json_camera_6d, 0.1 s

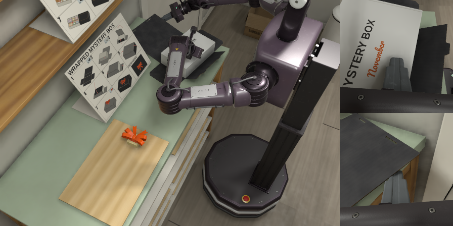R -46 -526 1917, -89 40 22, -23 -80 55, 0. L 129 -303 1667, 34 -7 94, 86 43 -28, 0. Base. Camera 2192, 0 -57 -82
{"right": {"position": [-0.046, -0.526, 1.917], "rotation": [-0.397, -0.436, -0.808, -0.232, -0.804, 0.548], "gripper": 0.000}, "left": {"position": [0.129, -0.303, 1.667], "rotation": [0.384, -0.901, -0.203, 0.858, 0.430, -0.282], "gripper": 0.000}, "base": [0.000, 0.000, 0.000]}

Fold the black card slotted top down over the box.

{"right": {"position": [-0.043, -0.528, 1.897], "rotation": [-0.390, -0.428, -0.815, -0.263, -0.797, 0.544], "gripper": 0.000}, "left": {"position": [0.131, -0.300, 1.670], "rotation": [0.385, -0.902, -0.195, 0.857, 0.428, -0.288], "gripper": 0.000}, "base": [0.000, 0.000, 0.000]}
